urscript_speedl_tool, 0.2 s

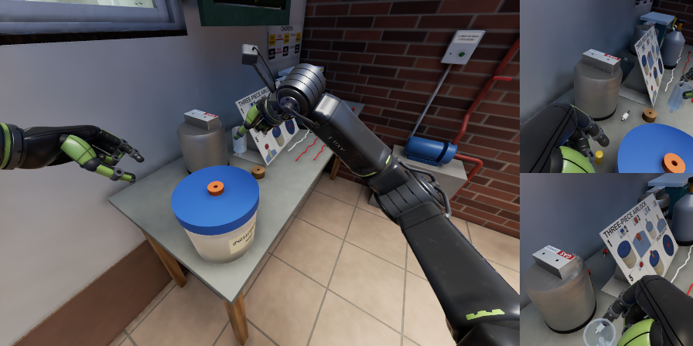R -50 224 463, -67 74 13, 21 2 98, 19, tips 15 23 124, 15 69 125, 7 45 62, -10 42 56, -22 42 51. L -243 213 290, 65 74 15, 23 0 -97, 29, tips 15 -17 124, 15 -78 126, 6 -44 74, -10 -40 66, -22 -39 59. Base. Head -5 38. Camera 509, 0 62 78, 100 0 0

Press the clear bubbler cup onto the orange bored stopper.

speedl(in_tool([0.080, -0.206, -0.038, 0.08, -0.04, -0.18]), a=5) # right
rq_move(245) # right
set_thumb([0.000, 0.000, 0.000]) # right
set_index([0.000, 0.000, 0.000]) # right
set_middle([0.000, 0.000, 0.000]) # right
set_ring([0.000, 0.000, 0.000]) # right
set_little([0.000, 0.000, 0.000]) # right
speedl(in_tool([0.000, 0.000, 0.000, 0.00, 0.00, 0.00]), a=5) # left
rq_move(178) # left
set_thumb([0.000, 0.000, 0.000]) # left
set_index([0.000, 0.000, 0.000]) # left
set_middle([0.000, 0.000, 0.000]) # left
set_ring([0.000, 0.000, 0.000]) # left
set_little([0.000, 0.000, 0.000]) # left
set_base([0.000, 0.000, 0.00])
set_head([0.00, 0.00])
